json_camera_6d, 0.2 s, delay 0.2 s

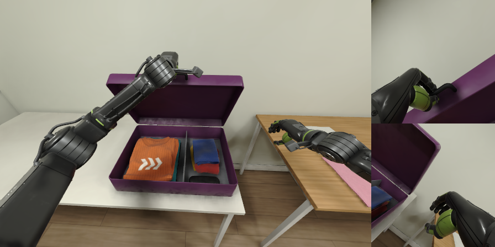R 373 54 586, -2 43 90, -8 -90 43, 34, tips 15 22 125, 21 71 125, 4 71 125, -12 72 122, -27 73 109. L -46 -209 578, 2 14 99, -3 99 -14, 0, tips 15 -34 124, 21 -49 124, 4 -49 124, -13 -50 122, -28 -50 109. Base. Head 0 36. Camera 697, 0 -81 -59
{"right": {"position": [0.373, 0.054, 0.586], "rotation": [-0.997, 0.058, -0.054, -0.076, -0.900, 0.430], "gripper": 0.034, "thumb": [0.015, 0.022, 0.125], "index": [0.021, 0.071, 0.125], "middle": [0.004, 0.071, 0.125], "ring": [-0.012, 0.072, 0.122], "little": [-0.027, 0.073, 0.109]}, "left": {"position": [-0.046, -0.209, 0.578], "rotation": [0.999, 0.030, -0.023, -0.033, 0.989, -0.143], "gripper": 0.000, "thumb": [0.015, -0.034, 0.124], "index": [0.021, -0.049, 0.124], "middle": [0.004, -0.049, 0.124], "ring": [-0.013, -0.050, 0.122], "little": [-0.028, -0.050, 0.109]}, "base": [0.000, 0.000, 0.000], "head": [0.001, 0.630]}

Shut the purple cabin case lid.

{"right": {"position": [0.373, 0.054, 0.585], "rotation": [-0.997, 0.058, -0.054, -0.076, -0.900, 0.429], "gripper": 0.034, "thumb": [0.015, 0.022, 0.125], "index": [0.021, 0.071, 0.125], "middle": [0.004, 0.071, 0.125], "ring": [-0.012, 0.072, 0.122], "little": [-0.027, 0.074, 0.109]}, "left": {"position": [-0.045, -0.210, 0.572], "rotation": [0.999, 0.026, -0.028, -0.030, 0.989, -0.144], "gripper": 0.000, "thumb": [0.019, -0.062, 0.112], "index": [0.020, -0.045, 0.123], "middle": [0.004, -0.047, 0.123], "ring": [-0.012, -0.049, 0.121], "little": [-0.027, -0.049, 0.109]}, "base": [0.000, 0.000, 0.000], "head": [0.001, 0.631]}
